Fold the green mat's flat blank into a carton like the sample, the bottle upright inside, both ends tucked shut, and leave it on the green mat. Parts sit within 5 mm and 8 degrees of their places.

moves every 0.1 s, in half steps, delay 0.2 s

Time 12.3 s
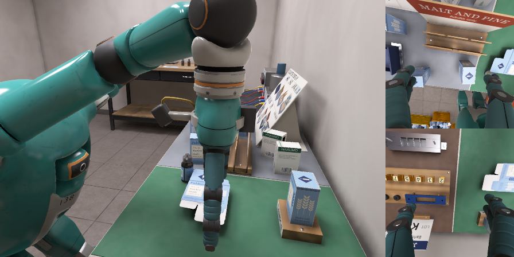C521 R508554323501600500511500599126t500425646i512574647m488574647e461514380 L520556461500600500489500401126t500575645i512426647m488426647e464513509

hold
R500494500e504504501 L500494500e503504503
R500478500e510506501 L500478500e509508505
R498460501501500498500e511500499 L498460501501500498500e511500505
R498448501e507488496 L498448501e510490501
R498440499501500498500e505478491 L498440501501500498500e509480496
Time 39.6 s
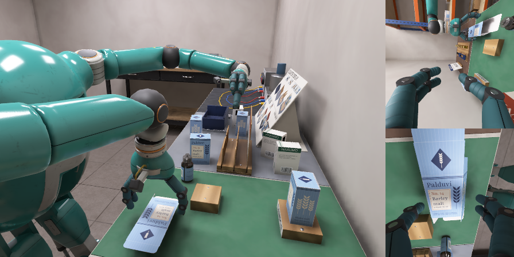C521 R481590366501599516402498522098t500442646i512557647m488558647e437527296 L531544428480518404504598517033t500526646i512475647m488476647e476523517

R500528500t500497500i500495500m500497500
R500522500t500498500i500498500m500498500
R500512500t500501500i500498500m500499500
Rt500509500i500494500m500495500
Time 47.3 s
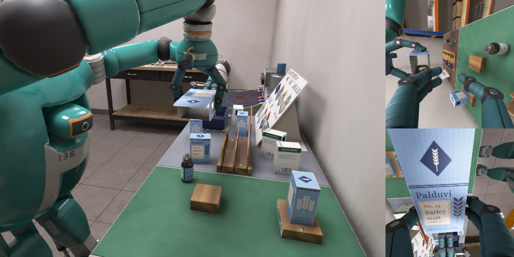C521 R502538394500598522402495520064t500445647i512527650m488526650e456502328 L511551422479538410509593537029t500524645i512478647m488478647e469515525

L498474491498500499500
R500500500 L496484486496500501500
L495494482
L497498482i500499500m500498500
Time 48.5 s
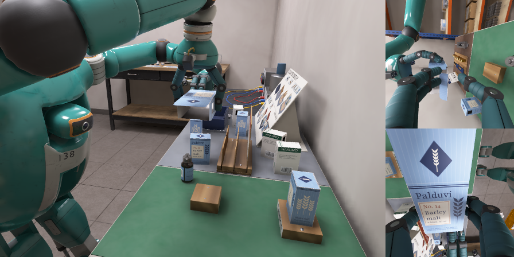C521 R502538394500598522402495520064t500445647i512527650m488526650e456503328 L501545418478522405505598521030t500524645i512477647m488476647e465517529

L489506474
L503502474
L515500477
L524500482
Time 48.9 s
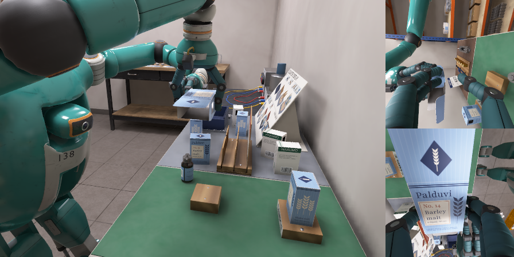C521 R502538394500598522402495520064t500445647i512527650m488526650e456503328 L493546415477519404504598518030t500524645i512477647m488477647e464519531

L524500482
L520500481
L512500481m500499500
L503500484
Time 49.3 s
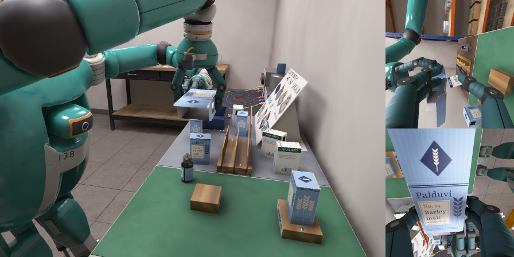C521 R502538394500598522402495521064t500445647i512526650m488526650e456503328 L498546411477519404504598518030t500524645i512477647m488478646e468520527

L499500489
L500500500m500498501
L508498523m500497501
L519496543m500497501
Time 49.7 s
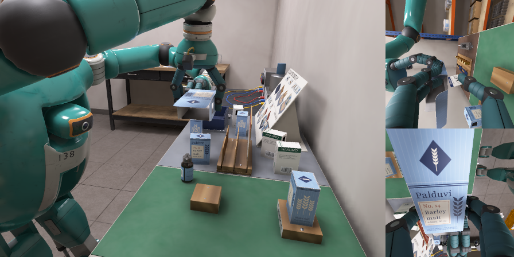C521 R502538394500598521402495520064t500445647i512526650m488526650e456503328 L499546408477519404504598518029t500524645i512477647m488479646e470521524

L542494541m500499500
L562494524
L577496500m500501500
L582500482e543508444
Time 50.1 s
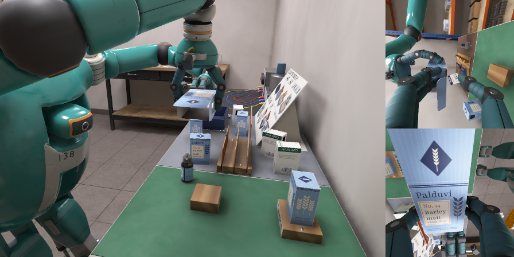C521 R502538394500598522402495520064t500445647i512526650m488526650e456503328 L504546415477519404504598518030t500524645i512477647m488476647e469520526

L562504472
L535504466
L506504471
L484502477
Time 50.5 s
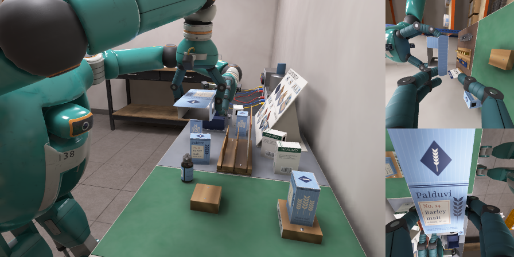C521 R502538394500598522402495520064t500445647i512526650m488526650e456502328 L520545412477519405504598518030t500524645i512477647m488477647e477522516

L470502481
L469502485
L477500487
L487500488
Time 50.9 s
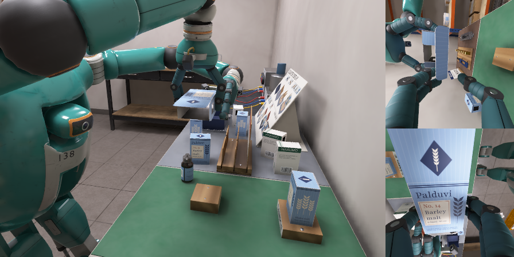C521 R502538394500598522402495520064t500445647i512526650m488526650e456503328 L518546406477519404504598518030t500524645i512477647m488477647e478523514

L495500490
L498500499
L502496523507500498500
L499492548516500496500
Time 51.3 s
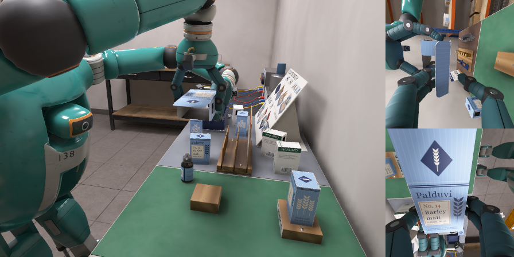C521 R502538394500598521402495521064t500445647i512526650m488526650e456503328 L514546404477519404504598518029t500524645i512478646m488477647e477523514

L476490545523498494500
L458492529524500495500
L469494514516500496500
L488500505
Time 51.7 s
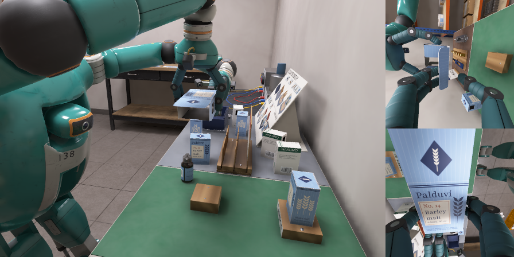C521 R502538394500598522402495520064t500445647i512526650m488526650e456502328 L513545412478529407507596528030t500524645i512477647m488477647e473517519

hold
L502500501
hold
hold
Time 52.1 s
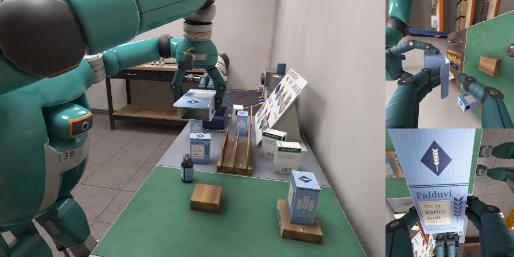C521 R502538394500598522402495520064t500445647i512526650m488526650e456503328 L508545413479536409509593535030t500524645i512477647m488477647e471513522

hold
L501498498
hold
hold
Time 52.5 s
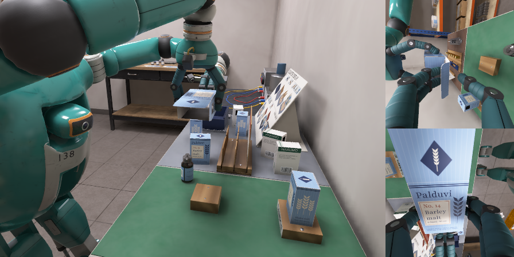C521 R502538394500598522402495520064t500445647i512526650m488526650e456503328 L509545413479535409509593534030t500524645i512477647m488477647e471513522

hold
L499502498496500501500t500495500i500505500m500505500
L499504496491498502500
L499504496489498503500t500495500i500505500m500505500
L500500494491498502500t500498499i500502499m500502499
